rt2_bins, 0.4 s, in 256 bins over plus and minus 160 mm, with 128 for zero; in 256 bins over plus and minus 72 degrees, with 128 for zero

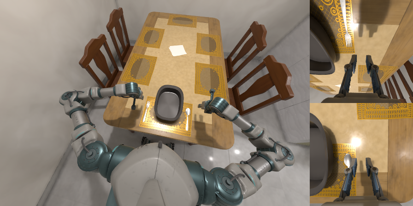R 469 -257 895, 38 1 -92, 2 -100 0, 24. L 453 204 886, 30 0 -96, 0 100 0, 26. Base. Camera 101 12 1576, 43 9 -90, 21 -98 0

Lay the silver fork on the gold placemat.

0 128 128 128 128 128 128 190 136 137 135 128 120 128 187 128 128 128
